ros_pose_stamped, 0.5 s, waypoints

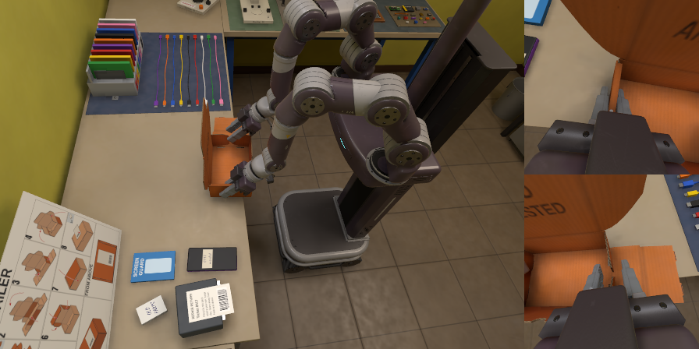R 480 -119 826, 67 1 -74, 2 -100 1, 36. L 522 105 797, 66 0 -75, -7 -100 -6, 15. Base. Camera 560 641 1709, -16 -54 -83, -99 14 10
right_pose: {position: {x: 0.4800, y: -0.1192, z: 0.8256}, orientation: {x: 0.932, y: 0.012, z: 0.362, w: 0.000}}
right_gripper: {position: 0.0358}
left_pose: {position: {x: 0.5216, y: 0.1047, z: 0.7967}, orientation: {x: -0.935, y: 0.043, z: -0.352, w: 0.019}}
left_gripper: {position: 0.0152}
base: {forward: 0.0000, left: 0.0000, turn_left: 0.000}

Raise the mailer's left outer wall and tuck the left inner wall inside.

right_pose: {position: {x: 0.4141, y: -0.1620, z: 0.8677}, orientation: {x: 0.931, y: -0.039, z: 0.360, w: -0.044}}
left_pose: {position: {x: 0.5214, y: 0.1046, z: 0.7959}, orientation: {x: -0.933, y: 0.043, z: -0.356, w: 0.019}}
left_gripper: {position: 0.0000}
base: {forward: 0.0000, left: -0.0001, turn_left: 0.000}
